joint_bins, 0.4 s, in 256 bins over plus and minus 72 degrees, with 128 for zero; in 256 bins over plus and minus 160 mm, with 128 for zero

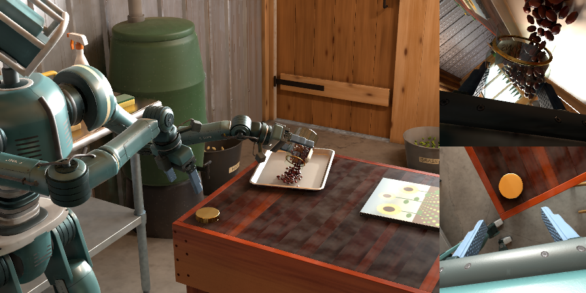R joints 84 -10 -81 83 -102 79 15, 379 211 133, 7 34 -94, 97 -23 -1, 91. L joints -3 46 27 84 -153 33 -121, 488 693 70, 79 50 -35, -60 50 -62, 73. Torso joints 475. Camera 1330 -1073 903, -50 77 -39, 84 54 -3

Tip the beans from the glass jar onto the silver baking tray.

128 128 128 128 128 128 128 210 126 130 129 124 131 122 123 147 128
